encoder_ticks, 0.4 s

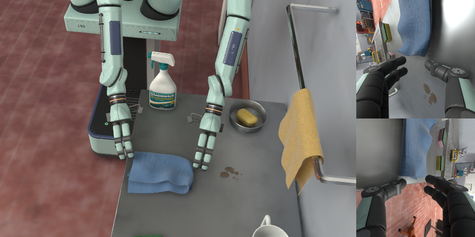R joints -44 76 -34 82 -1 -20 42, 816 138 927, 76 29 -58, 61 1 80, 44, tips 0 -34 176, 15 33 178, -15 33 178. L joints 34 52 18 88 -32 -8 -7, 825 397 925, 77 -15 -63, -63 3 -78, 44, tips 0 34 176, 15 -32 178, -15 -32 178. Torso joints 582. Camera 1562 323 2033, -64 -2 -77, -8 100 5
1542,2914,1659,2982,2033,1824,2521,44,0,-34,176,15,33,178,-15,33,178,2437,2636,2250,3050,1686,1955,1972,44,0,34,176,15,-32,178,-15,-32,178,582

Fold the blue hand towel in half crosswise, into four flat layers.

1550,2900,1662,3007,2027,1805,2521,45,0,-34,176,15,33,178,-15,33,178,2471,2639,2283,3044,1659,1972,1963,44,0,34,176,15,-33,178,-15,-33,178,582
